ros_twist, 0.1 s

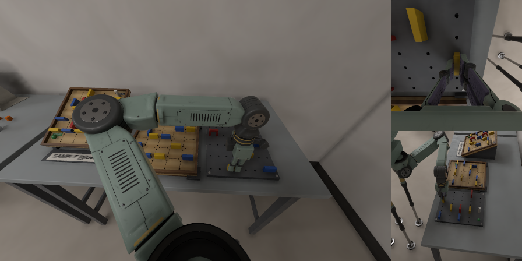R 547 -127 45, 0 0 -100, -100 0 0, 11. Base. Camera 240 5 495, 74 4 -67, 6 -100 0

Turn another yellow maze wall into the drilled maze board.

twist: {linear: {x: 0.000, y: 0.000, z: 0.035}, angular: {x: 0.00, y: 0.00, z: 0.00}}
gripper: {position: 0.000}
cmd_vel: {linear: {x: 0.000, y: 0.000}, angular: {z: 0.00}}
